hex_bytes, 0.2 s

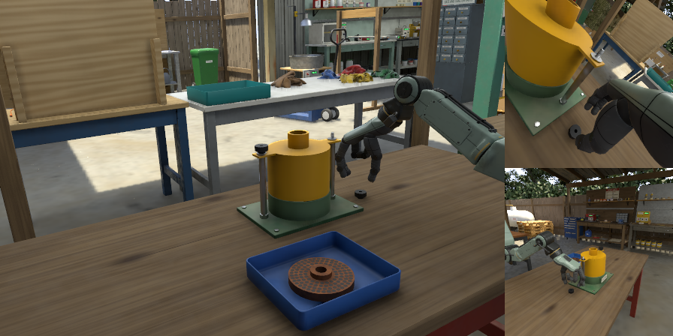R 272 389 1078, 0 100 0, -76 -1 65, 57, tips 19 18 149, 31 95 150, 8 94 150, -13 48 80. Camera 459, -1 32 95, 100 4 0

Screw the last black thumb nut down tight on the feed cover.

81C7A485F8158047E1806800800800800800800800800800800800800
